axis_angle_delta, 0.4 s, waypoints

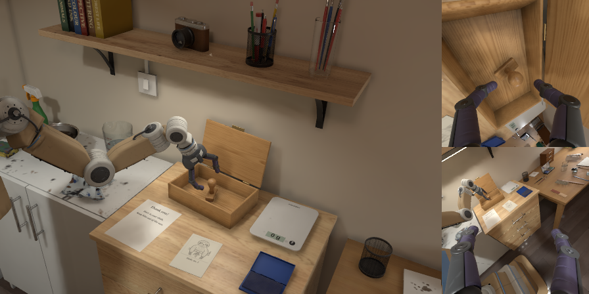R 335 -22 372, 35 76 -54, 74 -58 -34, 126, tips 0 -74 146, 0 74 147. L 375 728 93, 29 37 -88, 26 86 45, 65, tips 0 41 146, 0 -40 147. Camera 935 -263 889, -40 76 -51, 88 48 3

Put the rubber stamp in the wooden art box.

right position: 0.0 -0.1 0.0; rotation: 0.75 -0.60 -0.27 0.1
left position: -3.0 -3.7 6.2; rotation: 0.77 -0.64 0.00 5.2; gripper: 6.7; thumb: 0.0 0.1 0.0; index: 0.0 -0.1 0.0
